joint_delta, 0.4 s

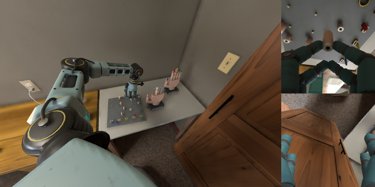R joints 160 25 -126 69 -34 115 126, 398 -188 605, 0 0 -100, 0 100 0, 112, tips 19 -66 131, 19 66 131, -19 66 131, -19 -66 131. L joints 93 66 -111 89 -89 90 -90, 427 416 133, -28 12 -95, -40 -92 0, 12, tips 18 14 131, 19 -15 131, -19 -6 128, -19 6 128. Torso joints 710. Base. Head 39 46. Camera 116 53 652, 54 44 -72, 63 -78 0

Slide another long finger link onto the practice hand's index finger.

R501501500500500500500500 L573365532423556599488488t500491496i500516494m500507496r500493496 B500500500 E499500
